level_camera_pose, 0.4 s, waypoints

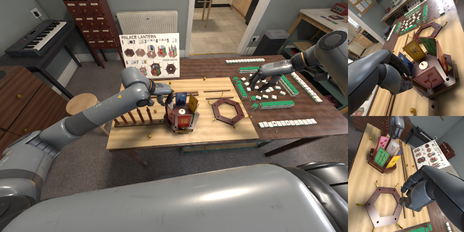R 380 379 392, 0 100 1, -90 -1 44, 11, tips 17 33 123, 25 60 125, 6 60 124, -13 40 67. L -42 462 374, 3 100 3, -79 5 -61, 12, tips 16 -33 124, 25 -62 125, 6 -61 125, -13 -42 57. Base. Head -8 58. Camera 646, 0 84 54, 100 0 0
R595595348500600501410499544011t500500500i500500500m500500500r500500500 L490615344503600503421505439012t500500500i500500500m500500500r500500500 B500500500 E500500

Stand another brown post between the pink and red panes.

R595595348500600501410499544010i500499500m500499500 L485603342502600503425504433018t500504500i500497500m500497500r500501505
